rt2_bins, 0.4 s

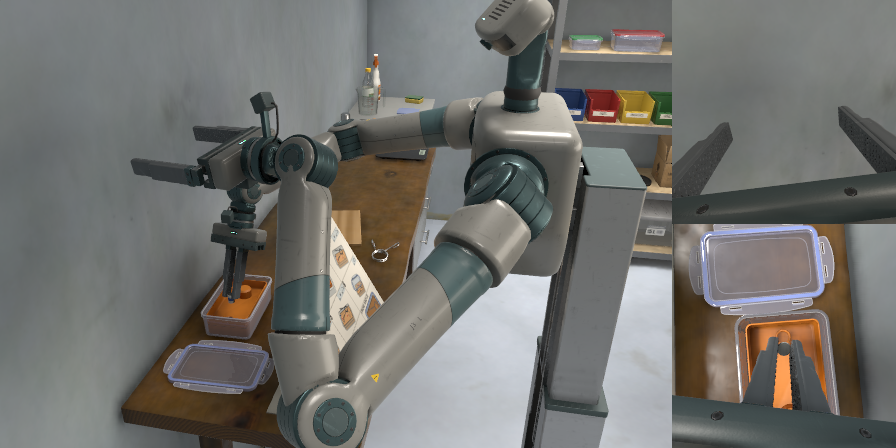R 682 -19 104, 8 38 -92, 98 -20 0, 15. L 605 307 593, 95 -31 -8, -30 -95 9, 128. Base. Camera 142 1137 907, 21 -87 -44, -97 -22 -2

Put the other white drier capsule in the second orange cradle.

0 130 140 107 126 128 128 254 128 128 128 128 128 128 0 128 128 128
